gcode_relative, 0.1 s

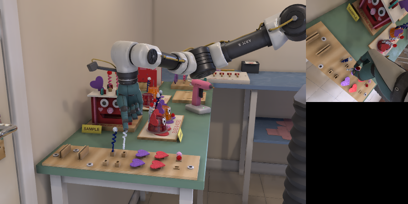R 395 -581 94, 42 34 -84, -71 -45 -54, 0, tips 15 35 124, 17 54 125, 6 44 63, -10 42 56, -22 41 51. Base. Camera 1157 -14 434, -82 -51 -27, -53 85 0

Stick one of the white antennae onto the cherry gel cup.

G91 G1 X0.0 Y0.2 Z0.4
